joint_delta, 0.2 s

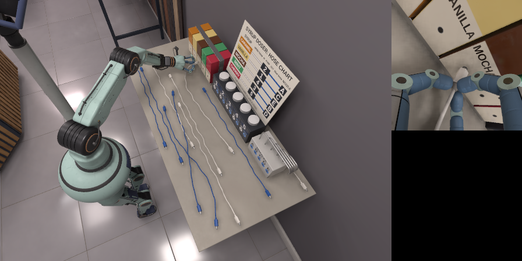R joints -43 69 65 71 -43 15, 672 436 49, 91 -1 -42, 20 -87 44, 11, tips 0 -15 132, 8 4 130, -15 8 133. Torso joints 318. Base. Camera 246 -564 1086, 20 45 -87, 91 -40 -1

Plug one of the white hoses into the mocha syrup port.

R501502497501501498499t500503500i504503503m503498499
